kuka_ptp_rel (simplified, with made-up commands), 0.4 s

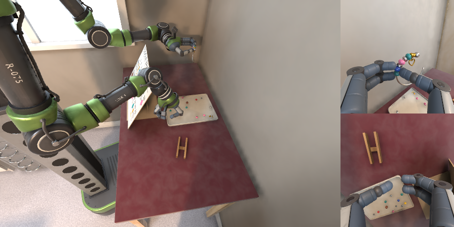R joints -17 -18 113 -32 -71 -123, 393 -181 146, 0 0 -100, -82 57 0, 16, tips 0 -17 130, 12 16 130, -12 16 130. L joints 3 16 72 84 -96 -10, 638 24 332, 59 -81 0, -79 -59 -17, 5, tips 0 12 128, 12 -11 130, -12 -10 130. Torso joints 783. Base. Camera 186 -593 732, 30 56 -77, 90 -44 2

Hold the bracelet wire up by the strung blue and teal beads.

R: PTP_REL {A1 0.02, A2 -0.05, A3 0.05, A4 0.01, A5 0.03, A6 -0.01}
R: GRIP(15.6)
L: PTP_REL {A1 -0.02, A2 -0.05, A3 0.10, A4 -0.01, A5 0.02, A6 0.04}
L: GRIP(0.0)
SET_base({forward 14.9, left -1.2, turn_left 2.03})
